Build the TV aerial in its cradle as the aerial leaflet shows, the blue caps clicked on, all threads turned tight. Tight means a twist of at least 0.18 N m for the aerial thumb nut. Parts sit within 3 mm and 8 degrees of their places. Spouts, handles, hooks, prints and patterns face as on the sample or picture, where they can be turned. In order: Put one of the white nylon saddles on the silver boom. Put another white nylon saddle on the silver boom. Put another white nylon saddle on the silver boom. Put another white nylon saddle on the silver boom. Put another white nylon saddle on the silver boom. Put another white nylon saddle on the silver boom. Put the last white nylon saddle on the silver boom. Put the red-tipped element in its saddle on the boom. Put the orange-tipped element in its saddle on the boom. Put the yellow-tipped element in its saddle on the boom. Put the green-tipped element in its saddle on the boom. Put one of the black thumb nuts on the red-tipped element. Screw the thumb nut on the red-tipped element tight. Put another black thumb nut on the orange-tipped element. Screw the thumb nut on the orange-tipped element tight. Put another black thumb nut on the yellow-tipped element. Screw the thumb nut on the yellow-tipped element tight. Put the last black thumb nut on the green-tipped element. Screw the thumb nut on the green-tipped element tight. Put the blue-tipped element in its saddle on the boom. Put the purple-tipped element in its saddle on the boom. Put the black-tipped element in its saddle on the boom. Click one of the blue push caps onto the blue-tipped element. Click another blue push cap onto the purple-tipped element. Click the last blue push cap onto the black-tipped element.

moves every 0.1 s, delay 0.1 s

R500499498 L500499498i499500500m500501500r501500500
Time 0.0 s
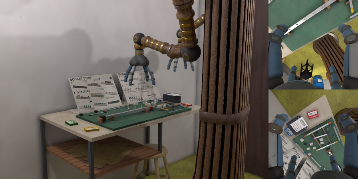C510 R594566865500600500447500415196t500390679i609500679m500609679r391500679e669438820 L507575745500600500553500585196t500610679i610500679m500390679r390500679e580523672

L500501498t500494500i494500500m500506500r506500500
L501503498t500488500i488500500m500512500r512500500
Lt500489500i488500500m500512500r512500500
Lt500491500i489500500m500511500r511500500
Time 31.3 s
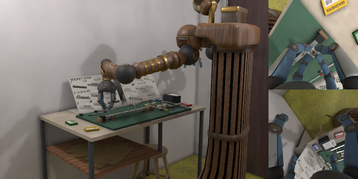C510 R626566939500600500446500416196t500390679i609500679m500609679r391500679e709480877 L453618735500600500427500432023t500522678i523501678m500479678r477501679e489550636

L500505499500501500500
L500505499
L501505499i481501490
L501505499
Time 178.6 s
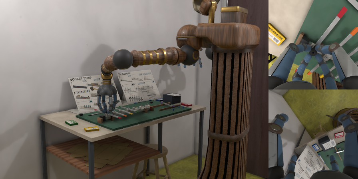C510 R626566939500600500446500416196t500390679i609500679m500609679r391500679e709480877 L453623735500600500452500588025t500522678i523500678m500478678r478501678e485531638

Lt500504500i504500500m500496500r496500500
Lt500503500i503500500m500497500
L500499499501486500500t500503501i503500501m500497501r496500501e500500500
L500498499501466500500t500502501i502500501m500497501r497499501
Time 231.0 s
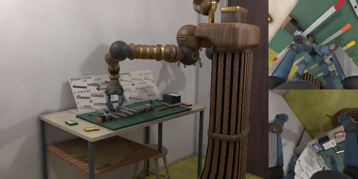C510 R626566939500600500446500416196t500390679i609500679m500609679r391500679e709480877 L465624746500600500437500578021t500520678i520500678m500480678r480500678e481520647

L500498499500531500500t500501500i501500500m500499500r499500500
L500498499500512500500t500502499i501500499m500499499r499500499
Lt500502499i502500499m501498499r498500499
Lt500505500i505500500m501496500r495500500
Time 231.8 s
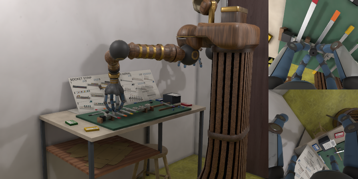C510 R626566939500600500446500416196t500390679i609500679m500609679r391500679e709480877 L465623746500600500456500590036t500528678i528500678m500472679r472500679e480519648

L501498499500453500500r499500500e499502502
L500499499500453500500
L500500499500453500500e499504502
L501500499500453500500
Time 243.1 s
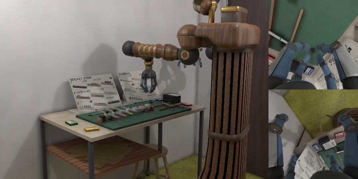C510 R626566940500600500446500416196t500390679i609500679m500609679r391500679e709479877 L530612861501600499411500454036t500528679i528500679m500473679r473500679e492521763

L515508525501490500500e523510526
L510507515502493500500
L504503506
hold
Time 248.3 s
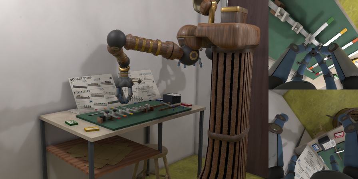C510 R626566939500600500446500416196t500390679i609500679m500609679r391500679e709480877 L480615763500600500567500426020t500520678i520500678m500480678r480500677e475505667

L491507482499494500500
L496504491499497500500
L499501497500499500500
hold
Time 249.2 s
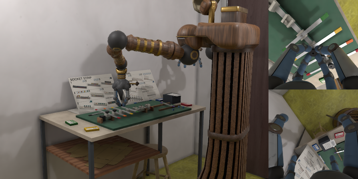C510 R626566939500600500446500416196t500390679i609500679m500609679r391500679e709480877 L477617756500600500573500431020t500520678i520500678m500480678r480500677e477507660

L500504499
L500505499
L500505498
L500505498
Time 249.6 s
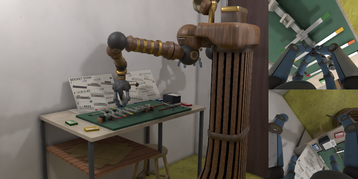C510 R626566939500600500446500416196t500390679i609500679m500609679r391500679e709480877 L477620757500600500573500431020t500520678i520500678m500480678r480500677e477508660

L500505499
L500505499
L500505499
L501506499
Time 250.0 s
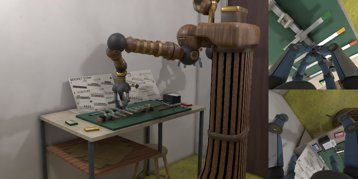C510 R626566939500600500446500416196t500390679i609500679m500609679r391500679e709480877 L476622756500600500573500431020t500520678i520500678m500480678r480500677e476510660

L501505499e499500502
L500502498i485501492m501516492r513499493e499500504
L500500499e499503501
L500500499
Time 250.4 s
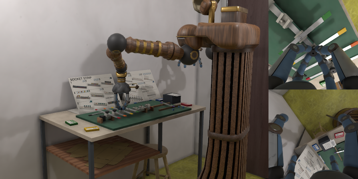C510 R626566939500600500446500416196t500390679i609500679m500609679r391500679e709480877 L477623757500600500572500431020t500520678i520500678m500480678r480500677e476510661

hold
hold
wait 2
L500500498500520501500t500488493i484500491m501517490r514500492
L500500498500540500500t500487492i483500490m501518489r516500491e500499500
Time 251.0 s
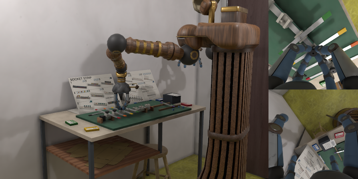C510 R626566939500600500446500416196t500390679i609500679m500609679r391500679e709480877 L477623757500600500573500431020t500520678i520500678m500480678r480500677e476511661

L500500498500546500500t500487493i482500490m501519489
L500500499500546500500e499499503
L500500499500546500500
L500499498500546500500e499499504
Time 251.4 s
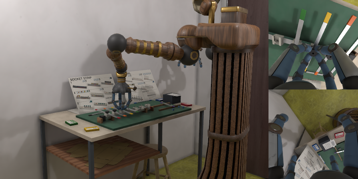C510 R626566939500600500446500416196t500390679i609500679m500609679r391500679e709480877 L477623757500600500525500403020t500520678i520500678m500480678r480500677e476510661

L500499498500547500500
L500500499500547500500e499498504
L501499499500546501500
L501499499500546501500e500497501
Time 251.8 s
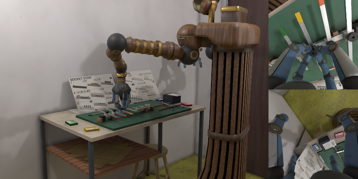C510 R626566939500600500446500416196t500390679i609500679m500609679r391500679e709479877 L476623756500600500447500415020t500520678i520500678m500480678r480501677e476510661

L500499498500546500500
L500499498500547500500e500499502
L500499499500547500500
L500499499500546500500e499500503
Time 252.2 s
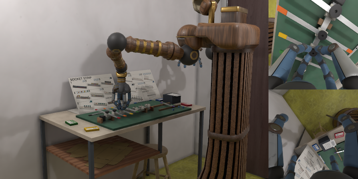C510 R626566939500600500446500416196t500390679i609500679m500609679r391500679e709480877 L477623756500600500404500470020t500520678i520500678m500480678r480501677e476509662

L500499499500546500500e499499502
L500499498500546500500e500497501
L500499498500546500500
L500499499500547500500i483502491r516499492e499501501
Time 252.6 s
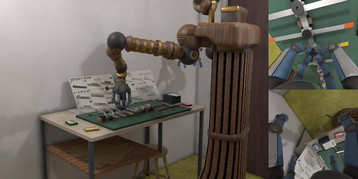C510 R626566939500600500446500416196t500390679i609500679m500609679r391500679e709480877 L477623756500600500408500540020t500520678i520500678m500480678r480501677e476508662

L500499499500547500500t500491495i488501493m501513493r511499494e499499502
L500499498500547500500t500497498i496500498m500504498r503500498
L501498498500543500500t500501500i501500500m500499500r499500500e500499502
L501498499501526500500t500501500i501500500m500499500r499500500
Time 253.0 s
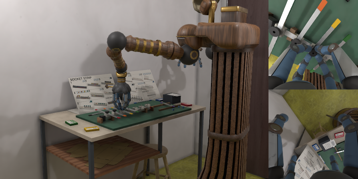C510 R626566939500600500446500416196t500390679i609500679m500609679r391500679e709480877 L476623757500600500449500586021t500520678i520500678m500480678r480501678e476508662

L500499499501509500500t500501500i502500500m501498500r499500500
Lt500502499i502500499m501498499r498500499
Lt500505500i505500500m501495500r495499500
L501499498500498500500t500505500m500495500r494499500
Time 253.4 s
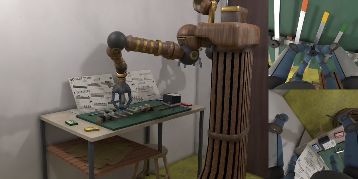C510 R626566939500600500446500416196t500390679i609500679m500609679r391500679e709480877 L476623756500600500480500598026t500522678i523500678m500477678r477501678e476508662

L501499498500482500500t500504501i504500501r496499501e500498503
L501499499500464500500m500497501r498500501
L501498499500456500500i502500501r499500501
L500498498500454500500t500501500e499502502
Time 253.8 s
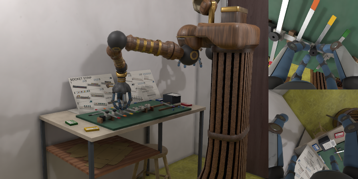C510 R626566939500600500446500416196t500390679i609500679m500609679r391500679e709480877 L477623756500600500454500589036t500528679i527500678m500472678r472500678e477507662

L500499498500454500500
L500499499500454500500e499500502
L500499499500454500500
L500499499500455500500e499501502
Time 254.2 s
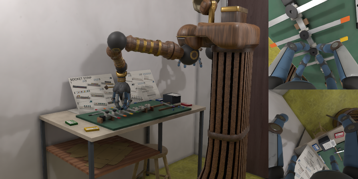C510 R626566939500600500446500416196t500390679i609500679m500609679r391500679e709480877 L477622756500600500411500545038t500528679i528500679m500471679r472500679e476508662

L501500499500455500500e499501502
L501499499500454500500e500499501
L500499499500454500500
L500499498500454500500e499502502
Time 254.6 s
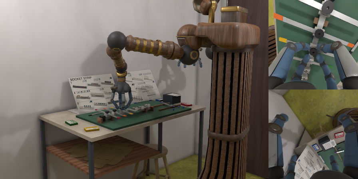C510 R626566939500600500446500416196t500390679i609500679m500609679r391500679e709480877 L477622756500600500403500477038t500529679i528500679m500471679r472500679e477507662

L500500498500455500500
L500500499501455500500e500500501
L501500499500454500500
L501499499500454500500
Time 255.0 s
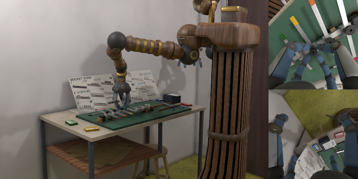C510 R626566939500600500446500416196t500390679i609500679m500609679r391500679e709480877 L477622756500600500448500415038t500529679i528500679m500471679r472500679e477508662

L500500499500454500500e499502501
L500500498500455500500
L500499498500455500500e499502502
L500500498500454500500
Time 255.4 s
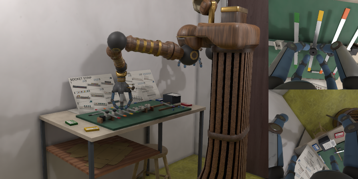C510 R626566939500600500446500416196t500390679i609500679m500609679r391500679e709480877 L477622756500600500507500400038t500529679i528500679m500471679r472500679e477508662

L500500499500454500500e499502501
L501500499500454500500
L501499499500455501500e500499500
L500499498501455501500
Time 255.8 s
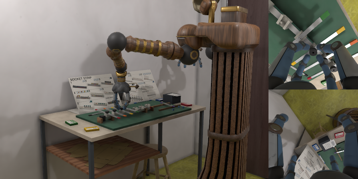C510 R626566939500600500446500416196t500390679i609500679m500609679r391500679e709479877 L477622756500600500570500429038t500529679i528500679m500471679r472500679e476509661

L500499498501454500500e500501500
L500499499500454499500
L500500499500455500500e499501501
L501500499500455500500
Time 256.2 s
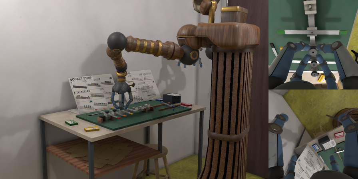C510 R626566939500600500446500416196t500390679i609500679m500609679r391500679e709479877 L477622756500600500600500500038t500529679i528500679m500471679r472500679e476509661

L501500499500454500500e499502501
L500501498500454500500t500498500i497500500m500503500r503500500
L500501498500454501500t500492500i491500500m500509500r508500500e499503501
L501501499501456501500t500489500i487500500m500513500r512500500
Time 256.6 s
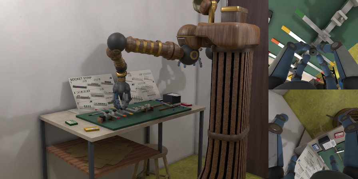C510 R626566939500600500446500416196t500390679i609500679m500609679r391500679e709479877 L477622756500600500582500557038t500529679i528500679m500471679r472500679e476510661

L501500499501483500500t500489500i492500499r511500499e500500500
L500500499500520500500t500498498i494500497m500505497r505500497
L500501499500541500500t500493494i487500491m500512491r511500492e499500503
L500501499500547500500t500488491i480501487m501520486r519499487
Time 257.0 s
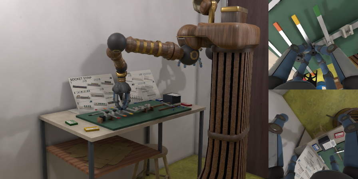C510 R626566939500600500446500416196t500390679i609500679m500609679r391500679e709480877 L477623756500600500560500580022t500521680i521500680m500479681r479500680e476510661

L501499498500548500500i480501488e500498502
L501498498500547500500i481501489m501519489
L501498499500546500500r518499490e499500504
L500498499500546500500
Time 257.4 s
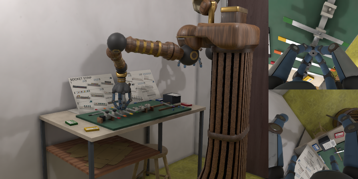C510 R626566939500600500446500416196t500390679i609500679m500609679r391500679e709480877 L477623756500600500598500520020t500520677i520500678m499480678r480501678e476510661

L500498499500547500500e499499504
L500499498500547500500
L500498498500546500500e500497503
L501498498500546500500
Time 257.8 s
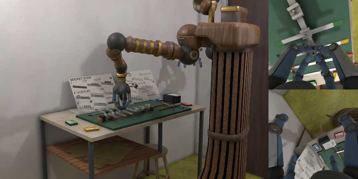C510 R626566939500600500446500416196t500390679i609500679m500609679r391500679e709479877 L477623757500600500591500459020t500520678i520500678m499480678r480501678e476509661

L501498499500547500500e500497503
L500498499500547500500
L500498499500546500500e499499503
L500498499500546500500
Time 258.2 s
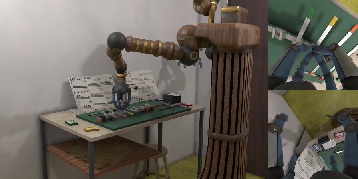C510 R626566939500600500446500416196t500390679i609500679m500609679r391500679e709480877 L477623756500600500542500409020t500520678i520500678m499480678r480501678e477508662

L500498499500547500500m502518490r518498490e499499503
L501499498500547500500
L501498498500546501500e500498502
L501498499500546500500
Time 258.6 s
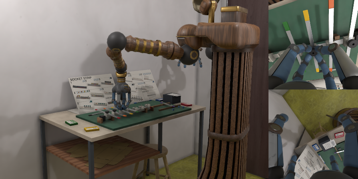C510 R626566939500600500446500416196t500390679i609500679m500609679r391500679e709479877 L477623756500600500464500407020t500520677i520500678m500480678r480500678e476508662

L500498499500547500500e500498501
L500498499500547500500
L500498498500546500500e499500503
L501498499500546500500
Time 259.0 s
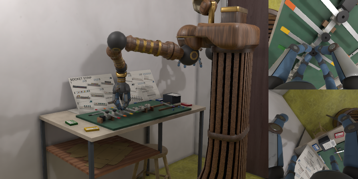C510 R626566939500600500446500416196t500390679i609500679m500609679r391500679e709480877 L477623756500600500416500446020t500520677i520500678m500480678r480500678e476508662

L501499499501547500500e500498502
L501499499501547500500
L500498498500546500500
L500498498500546500500e500498502
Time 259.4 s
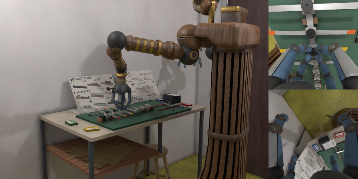C510 R626566939500600500446500416196t500390679i609500679m500609679r391500679e709480877 L477623756500600500401500514020t500520677i520500678m500480678r480500678e476507662

L500498499500546500500
L501498499500547500500t500490494i484501491m502516491r516499491e499499502
L501498499500547500500t500496498i493500497m501507497r507500497
L500498498501546500500t500501500i501500500m500499500r499500500e500499501
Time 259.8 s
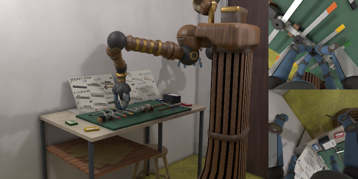C510 R626566939500600500446500416196t500390679i609500679m500609679r391500679e709480877 L477623757500600500441500581021t500520677i520500678m500480678r480500678e476507663

L500498498501536500500t500501500
L500498498500517500500t500501500i501500500m500499500r498500500
Lt500502499i502500499m500498499r498499499
Lt500504499i505500499m500495499r495499499
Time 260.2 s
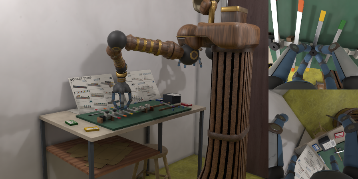C510 R626566939500600500446500416196t500390679i609500679m500609679r391500679e709480877 L477623756500600500488500599025t500522678i522500679m500478679r478501679e476507662

Lt500506500i506500500m500494500r495499500
L501500499500494500500t500504501
L501499499500476500500r497500501
L500498499501460501500e500500501
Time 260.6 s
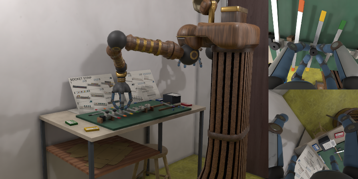C510 R626566939500600500446500416196t500390679i609500679m500609679r391500679e709480877 L477623756500600500487500599034t500527678i527500678m500473678r473500678e476507663

L500499499501454501500
L500499498500453500500e500499501
L501499498500453499500
L500499499500453500500e499501502
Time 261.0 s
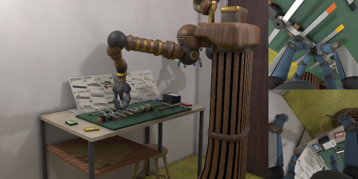C510 R626566939500600500446500416196t500390679i609500679m500609679r391500679e709480877 L477623756500600500427500568037t500528678i528500679m500472678r472500679e477506662

L500500499500453500500
L500500499500453500500e499501502
L501500499500453500500
L501499499500453500500e499501502
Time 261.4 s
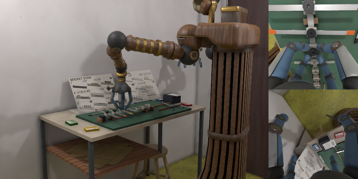C510 R626566939500600500446500416196t500390679i609500679m500609679r391500679e709480877 L477623756500600500400500503037t500528678i528500679m500472678r472500679e477507662

L500499498500453500500
L500500498500453500500e499501502
L500500499500453500500
L500499499500453500500e500499501
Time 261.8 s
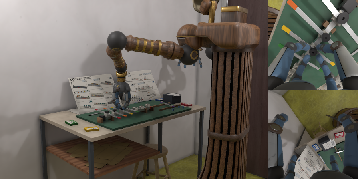C510 R626566939500600500446500416196t500390679i609500679m500609679r391500679e709479877 L477622756500600500418500443037t500528678i528500679m500472678r472500679e476507662

L501500499500453500500
L501500499500454500500e499502501
L500499499501454500500
L500500498501453500500e500501500
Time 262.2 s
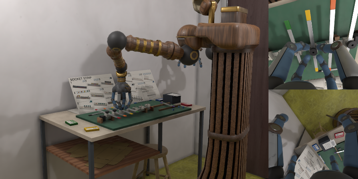C510 R626566939500600500446500416196t500390679i609500679m500609679r391500679e709480877 L477622757500600500485500401037t500528678i528500679m500472678r472500679e476507662

L501500498500453500500
L500499499500453500500e499501502
L500499499500453500500
L500500498500453500500e499503502
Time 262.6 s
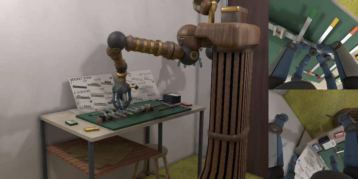C510 R626566939500600500446500416196t500390679i609500679m500609679r391500679e709480877 L477622757500600500554500416037t500528678i528500679m500472678r472500679e477507662

L501500498500453500500
L500499499501453500500e500501501
L500499499501453500500
L500499498500453500500e499502502
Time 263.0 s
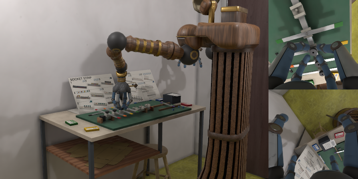C510 R626566939500600500446500416196t500390679i609500679m500609679r391500679e709480877 L477622757500600500596500473037t500528678i528500679m500472678r472500679e476508662

L501500498500453500500
L501500499500454500500e499502503
L500501499500454500500
L500501499500453500500t500497500i496500500m500504500r504500500e499502501
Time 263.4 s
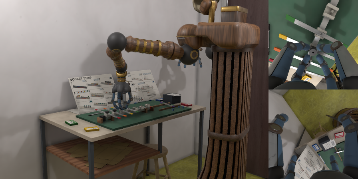C510 R626566939500600500446500416196t500390679i609500679m500609679r391500679e709479877 L477623756500600500590500543037t500528678i528500679m500472678r472500679e476509662

L500501498501453500500t500491500i491500500m500509500r509500500
L501500498501460501500t500489500i488500500m500511500r512500500e500502501
L501500498500493500500t500494501i495500500m500505500r506500500
L500500499500529500500t500498497i494500496m500505496r505500496e499500504
